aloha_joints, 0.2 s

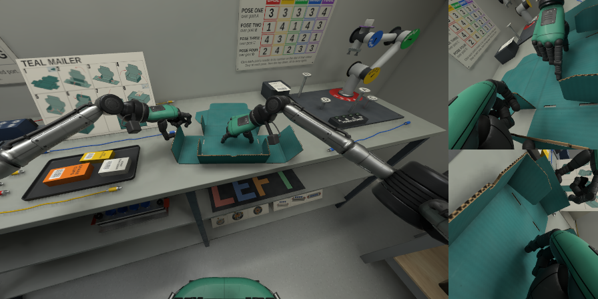R joints 70 32 -60 82 83 -61 -58, 601 -46 14, 33 2 -95, 0 100 2, 71, tips 14 -15 121, 15 100 125, 6 43 74, -10 40 65, -21 39 59. L joints 67 56 -57 96 95 -46 -28, 590 159 69, 19 -23 -95, -57 77 -30, 28, tips 17 -17 107, 16 -76 107, 6 -43 75, -9 -40 66, -22 -39 59. Torso joints 205. Base. Head 0 36. Camera 158 0 415, 70 0 -71, 0 -100 0
[1.171, 0.986, -0.996, 1.678, 1.661, -0.795, -0.492, 0.29, 0.017, -0.017, 0.107, 0.016, -0.076, 0.107, 0.006, -0.043, 0.075, -0.009, -0.040, 0.066, -0.022, -0.039, 0.059, 1.229, 0.556, -1.055, 1.437, 1.446, -1.057, -1.010, 0.74, 0.014, -0.015, 0.121, 0.015, 0.100, 0.125, 0.006, 0.043, 0.074, -0.010, 0.040, 0.065, -0.021, 0.039, 0.059, 0.205, 0.000, 0.000, 0.000, 0.000, 0.622]

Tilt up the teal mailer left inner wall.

[1.263, 0.938, -1.007, 1.602, 1.638, -0.949, -0.567, 0.28, 0.015, -0.015, 0.107, 0.017, -0.071, 0.107, 0.006, -0.043, 0.074, -0.009, -0.040, 0.065, -0.021, -0.039, 0.059, 1.217, 0.540, -1.070, 1.399, 1.448, -1.059, -1.037, 0.59, 0.018, -0.008, 0.123, 0.021, 0.091, 0.127, 0.006, 0.043, 0.074, -0.010, 0.040, 0.066, -0.021, 0.039, 0.059, 0.204, 0.000, 0.000, -0.001, 0.001, 0.622]
